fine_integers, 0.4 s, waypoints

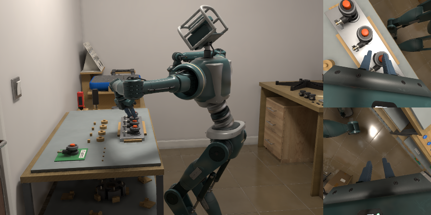R 360 -308 172, 0 0 -100, 100 1 0, 31. L 376 228 108, -9 -49 -87, -98 18 0, 31. Base. Camera -632 1692 585, 47 -85 -24, -87 -49 -2
36003,-30835,17246,-22117,-22294,82,3059,37642,22750,10796,17293,-20796,4562,3070,0,0,0

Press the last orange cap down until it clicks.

35955,-30834,17238,-22041,-22379,105,3059,37645,22757,17999,17309,-20813,4579,3070,12,5,-6
